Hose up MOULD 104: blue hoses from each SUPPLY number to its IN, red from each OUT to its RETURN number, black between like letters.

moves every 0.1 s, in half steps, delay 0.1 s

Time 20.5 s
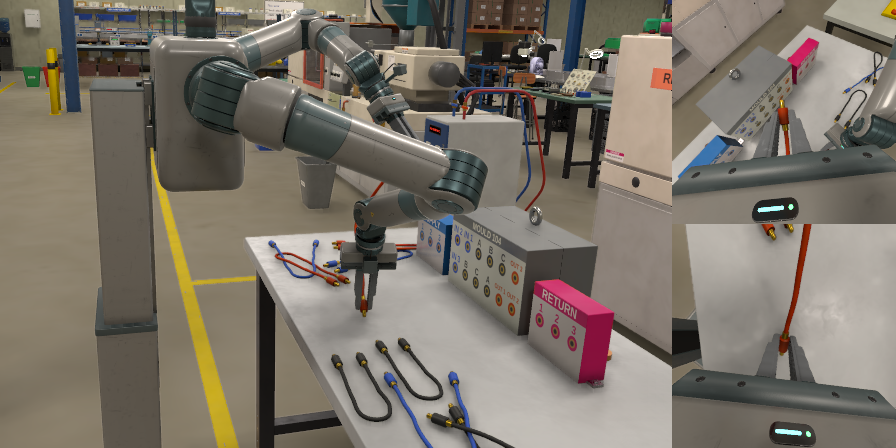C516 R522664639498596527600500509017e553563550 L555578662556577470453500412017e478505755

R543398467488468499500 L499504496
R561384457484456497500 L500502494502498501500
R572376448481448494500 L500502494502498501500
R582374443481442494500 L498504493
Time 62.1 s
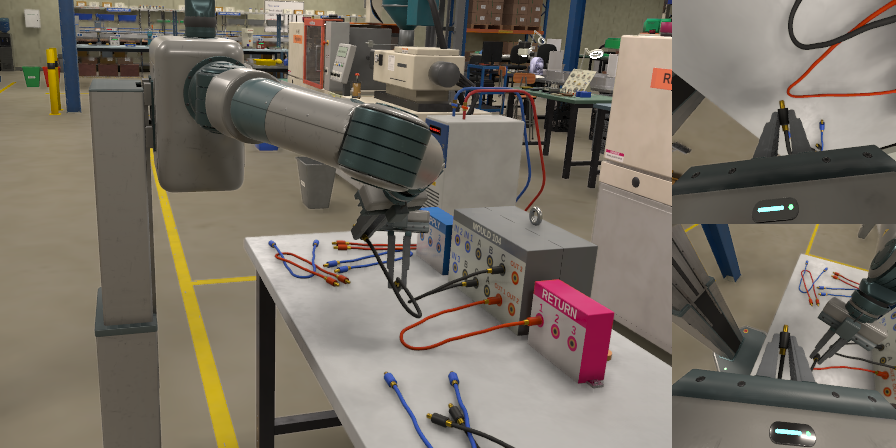C516 R518608594473570566593500538017e516537471 L539639614495594467599499483017e513556714

R557552563492554498500e551532546 L530468605525540493500
R555548562492552498500e548554548 L528478602523540492500
R560546566492556498500e546582555 L531488607524542490500
R568546572490562497500e554596572 L534498618525546486500
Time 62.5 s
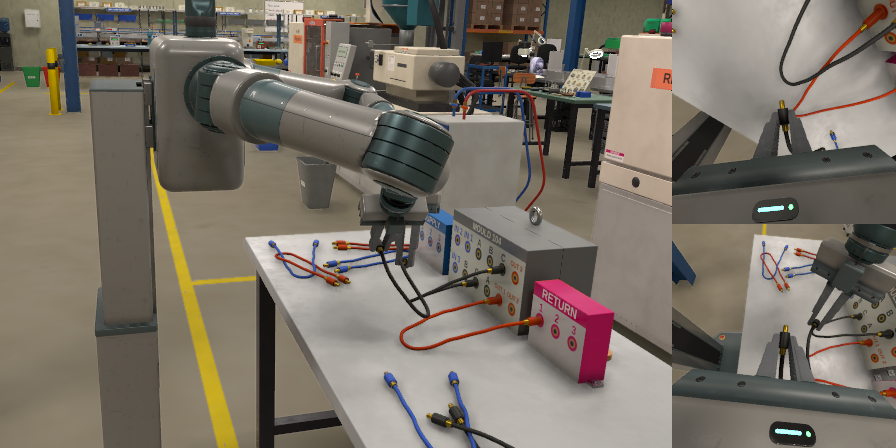C516 R529618606497574567600501503017e525545480 L545634634493599485590499457017e512547718

R578540581490568499500 L539508630528552483500
R586532590490572499500 L540514639528556481500e482468539
R593522596489574501500 L542518646528556477500e476472547
R594512597491574502500 L542518646524556474500e465474561
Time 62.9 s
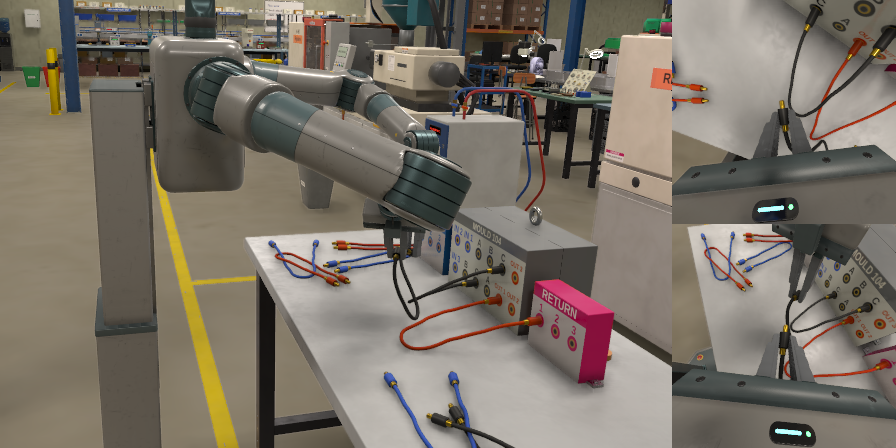C516 R541625618519578560595501469017e536561498 L552636654500600500575500434017e509541725

R594508597491574503500 L540518645523556473500
R591510594490574505500e560546676 L540516641521556473500
R587518586490574505500e552530678 L537514628516552474500
R584530577490574505500e536528669 L532514612513544477500
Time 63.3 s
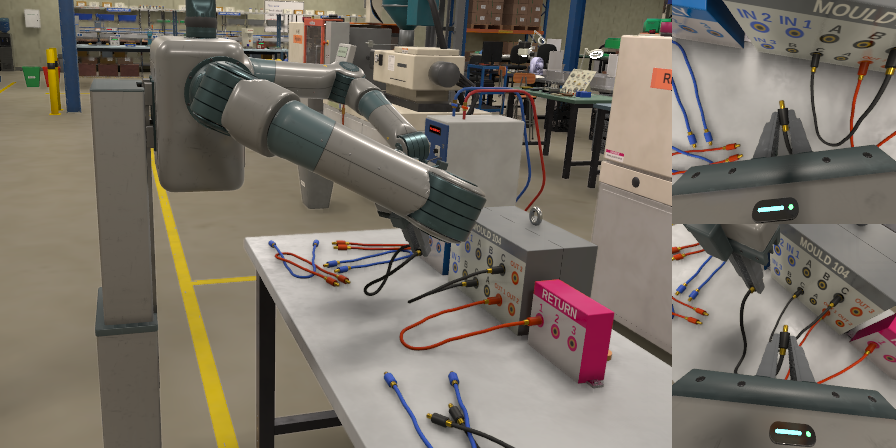C516 R557627635538582543573501432017e547570526 L559639679518598510549500413017e501538738

R577548564492568506500e518534651 L524512586508534479500
R572568553494562507500 L517506561506524485500
R565584540494550505500 L508504536503516490500
R560594528497536503500
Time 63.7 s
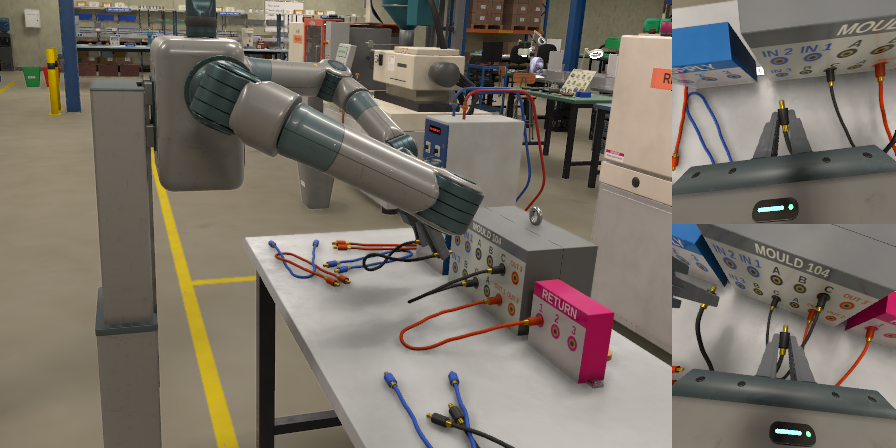C516 R572639647548586520538500408017e548577549 L564641694532594510530500405017e494539746

R555598518498522501500 L499498504
R552594513499512502500
R549580510
R543562509
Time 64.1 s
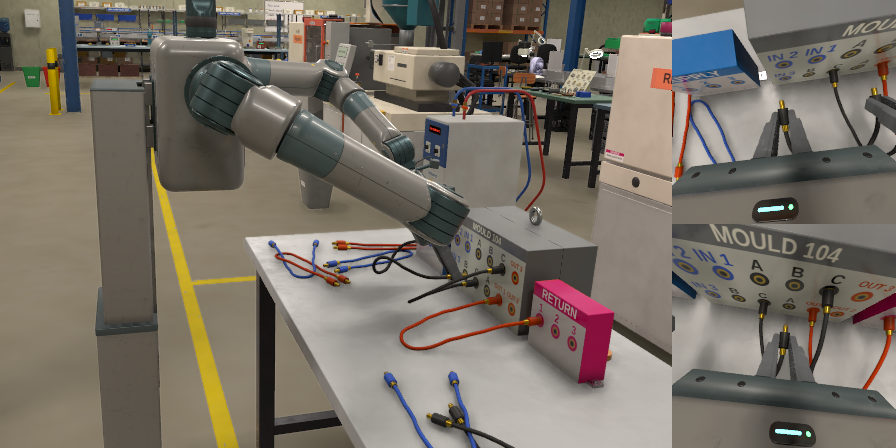C516 R581653651548587514528500404017e545584557 L564642695533594509529500404017e493539746

R536540506
R524522505
R514510502
hold
